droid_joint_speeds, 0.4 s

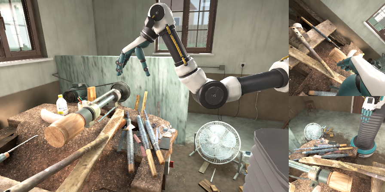R joints 72 -17 80 -15 -114 2, 609 -106 567, -1 -1 -100, 100 3 -1, 96, tips 15 -12 123, 21 106 124, 4 106 125, -13 107 122, -28 104 102. Torso joints 344. Camera 400 491 679, 25 -92 -31, -96 -26 -1

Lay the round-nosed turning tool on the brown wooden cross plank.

[-0.03, 0.37, -0.22, 0.49, 0.15, -0.31, 0.00, 0.000, 0.000, 0.000, 0.000, 0.000, 0.000, 0.000, 0.000, 0.000, 0.000, 0.000, 0.000, 0.000, 0.000, 0.000, 0.000]
